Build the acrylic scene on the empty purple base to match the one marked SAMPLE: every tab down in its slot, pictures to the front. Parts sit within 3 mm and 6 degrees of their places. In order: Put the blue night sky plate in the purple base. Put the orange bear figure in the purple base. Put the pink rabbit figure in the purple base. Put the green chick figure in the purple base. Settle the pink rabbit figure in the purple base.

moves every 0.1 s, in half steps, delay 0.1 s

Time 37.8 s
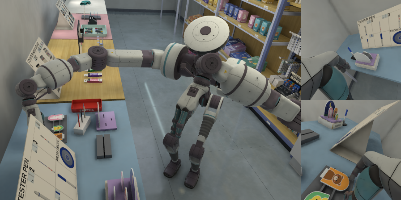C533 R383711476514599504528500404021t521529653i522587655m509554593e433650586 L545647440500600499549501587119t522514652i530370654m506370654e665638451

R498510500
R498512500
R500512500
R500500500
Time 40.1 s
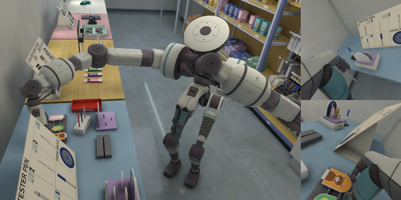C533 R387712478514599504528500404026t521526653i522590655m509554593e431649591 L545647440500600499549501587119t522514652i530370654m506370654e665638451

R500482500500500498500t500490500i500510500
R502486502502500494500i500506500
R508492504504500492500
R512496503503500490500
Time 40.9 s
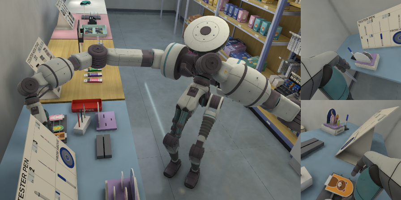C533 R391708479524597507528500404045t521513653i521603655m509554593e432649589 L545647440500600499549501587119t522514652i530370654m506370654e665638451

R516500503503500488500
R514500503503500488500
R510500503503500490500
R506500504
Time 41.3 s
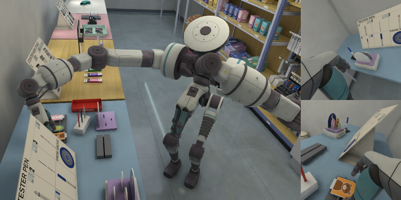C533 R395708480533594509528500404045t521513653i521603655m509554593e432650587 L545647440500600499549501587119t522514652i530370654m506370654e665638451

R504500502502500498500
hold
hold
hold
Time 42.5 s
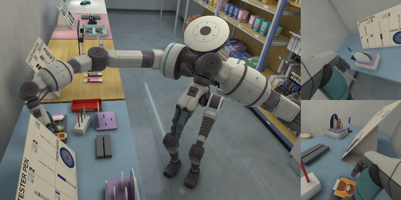C533 R397710480535593511530500405041t521516653i521601655m508554593e432651586 L545647440500600499549501587119t522514652i530370654m506370654e665638451

R497500510
R497500510
R498500508
R498500506
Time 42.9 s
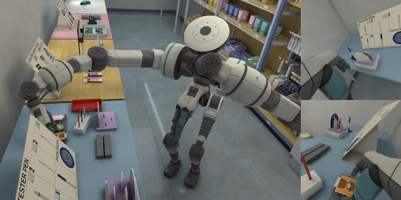C533 R396710481535593511530500405041t521516653i521601655m509554593e432651588 L545647440500600499549501587119t522514652i530370654m506370654e665638451

R498500504
hold
R500500498
R500500494
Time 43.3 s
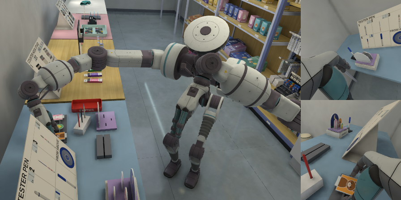C533 R396710482535593511530500405041t521516653i521601655m509554593e432651588 L545647440500600499549501587119t522514652i530370654m506370654e665638451

R499500490
R497500490
hold
hold
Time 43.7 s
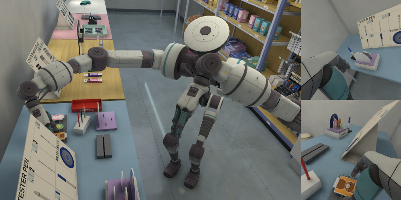C533 R396710480535593511530500405041t521516653i521601655m509554593e432652586 L545647440500600499549501587119t522514652i530370654m506370654e665638451

hold
hold
Ri500499500
R498502500
R496506502
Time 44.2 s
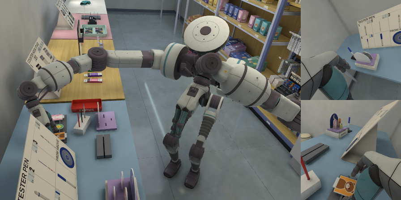C533 R396710480535593511530500405041t521516653i521600655m509554593e432652586 L545647440500600499549501587119t522514652i530370654m506370654e665638451

R498508502
R498510502
R500510500
R500510500
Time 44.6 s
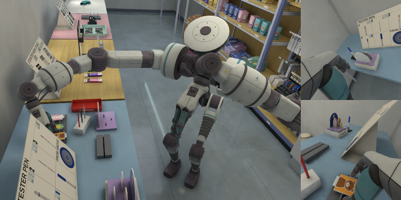C533 R395712481535593511530500405041t521516653i521600655m509554593e432652586 L545647440500600499549501587119t522514652i530370654m506370654e665638451

R500510500
R500510500
R500500500
Rt499501500
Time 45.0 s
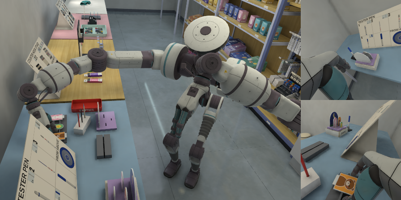C533 R395713481535593511530500405041t522516653i521600655m509554593e432653586 L545647440500600499549501587119t522514652i530370654m506370654e665638451

hold
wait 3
R500502500
hold
hold
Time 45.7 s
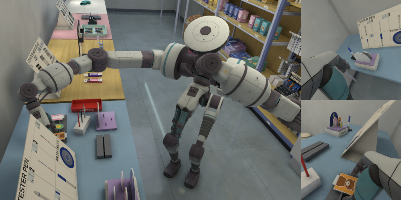C533 R395713481535593512530500405040t521516653i521600655m509554593e432653586 L545647440500600499549501587119t522514652i530370654m506370654e665638451

Rt500503500i500496500
Rt500505500i500495500
Ri500495500
Rt500504500i500500499
Rt500504500i500501500
hold
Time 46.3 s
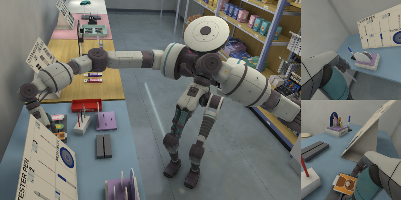C533 R395713481535593511530500405036t522519653i521597655m509554593e432653586 L545647440500600499549501587119t522514652i530370654m506370654e665638451

Rt500504500
Rt500504500
Rt500499500
Rt500503499i501495499m500500499
Rt500508499i501491499m500500496
Rt500511499i501489499
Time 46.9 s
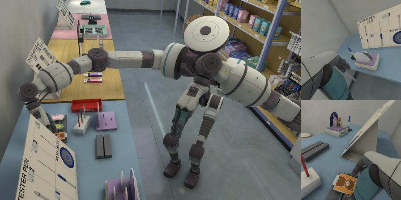C533 R395713481535593511530500405033t522522653i522596654m509554592e432653586 L545647440500600499549501587119t522514652i530370654m506370654e665638451

Rm500500496
Rt500512498i501491499m500500496
Ri501490499m500500496
Rt500512498m500500496
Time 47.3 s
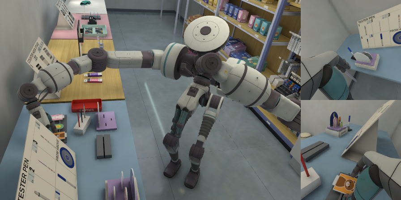C533 R395713481535593512530500405031t522523653i522595654m509554587e432653586 L545647440500600499549501587119t522514652i530370654m506370654e665638451

Rm500500496
R500498500
R498492500498500502500m500500496
R496484498496500508500
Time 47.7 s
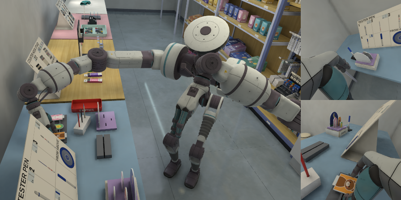C533 R395713481535593511530500405031t521524653i521595654m509554582e432653586 L545647440500600499549501587119t522514652i530370654m506370654e665638451

R494480498493500520500
R492478498489500529500m500502499
R488480499490500533500
R488482497488502535500
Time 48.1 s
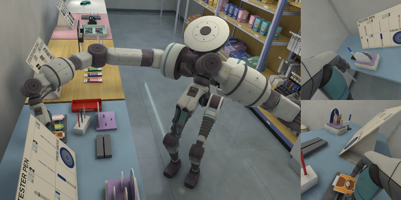C533 R393709480520598506530500405031t521524653i521595654m509556579e431649592 L545647440500600499549501587119t522514652i530370654m506370654e665638451

R488486497488502535500
R490486497488500535500
R490488497488500535500
R494496498490500531500
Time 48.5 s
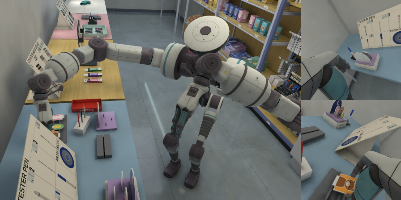C533 R389706479495600499530500404032t521524653i521595654m509556579e430643603 L545647440500600499549501587119t522514652i530370654m506370654e665638451

R498504500493500522500
R500510500495500512500
R502512500498500502500
R506508502502500494500
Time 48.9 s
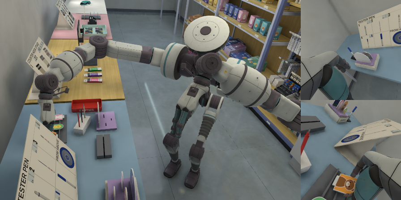C533 R388707479481598494529500404032t521524653i521595654m509556579e429641609 L545647440500600499549501587119t522514652i530370654m506370654e665638451

R508498504503500486500
R510488503505500480500
R510484503509500476500
R510484501509500474500
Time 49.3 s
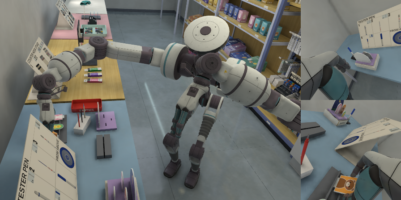C533 R390707480490599496529499404032t521524653i521595654m509556579e429642608 L545647440500600499549501587119t522514652i530370654m506370654e665638451

R510488501509500474500
R510492503509500474500
R512492503509500476500
R508490504507500480500
